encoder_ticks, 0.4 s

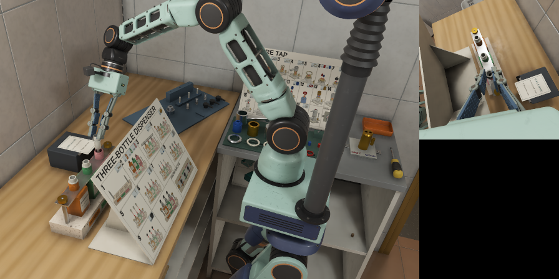R joints -2 33 -11 89 41 69 67, 573 94 1066, 2 53 -85, 100 -5 0, 17. Torso joints 391. Base. Camera -11 902 1722, 23 -79 -57, -95 -32 7
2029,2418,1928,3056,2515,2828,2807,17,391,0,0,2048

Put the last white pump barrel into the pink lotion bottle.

2026,2420,1927,3059,2512,2821,2806,0,391,0,0,2048
